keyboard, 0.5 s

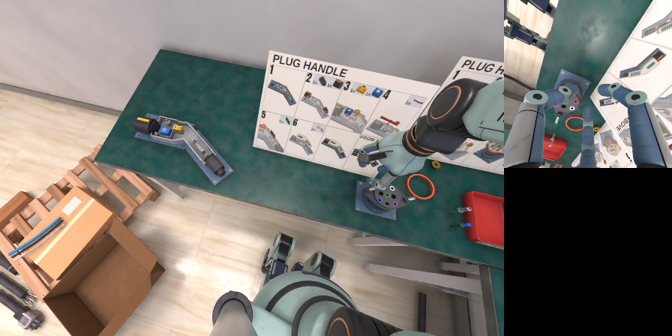R 315 493 184, -1 100 0, 31 0 95, 37, tips 0 -27 146, 23 13 147, -23 13 147. Base. Camera 642, 0 93 36, 100 0 0

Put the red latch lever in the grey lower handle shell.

> d138 s39 q6 x1
